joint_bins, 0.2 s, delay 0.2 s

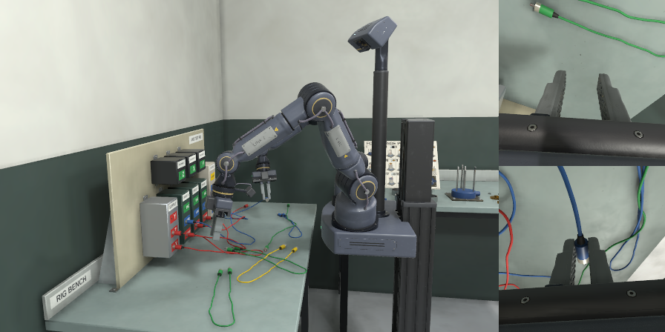R joints 39 38 36 98 -27 61 -95, 434 -246 116, -15 33 -93, -96 -27 7, 13. L joints 27 24 5 94 -30 44 19, 487 426 163, 20 9 -98, -42 91 0, 34. Torso joints 517. Base. Camera 142 1599 574, 19 -97 -16, -98 -19 -2

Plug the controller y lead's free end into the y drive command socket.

95 127 114 130 134 107 198 0 128 128 128 128 128 128 128 79 128 128 128 128
